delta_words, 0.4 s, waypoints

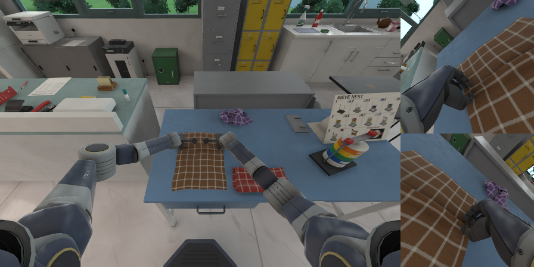R 115 726 540, 0 100 2, 0 -2 100, 12, tips 16 36 123, 21 62 125, 4 64 125, -13 60 121, -28 62 109. L -114 727 541, 0 100 2, 0 2 -100, 18, tips 16 -33 122, 21 -64 124, 4 -67 124, -13 -66 122, -28 -68 110. Base. Head 0 48. Camera 1541, 0 75 67, 100 0 0

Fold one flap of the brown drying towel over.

R down 3 tipaway 0 open 3t499497501i500501500m500500500r500499500l500499500 L down 1 tipaway 0 open 20t498514502i500493501m500496501r500495500l500495500 B500500500
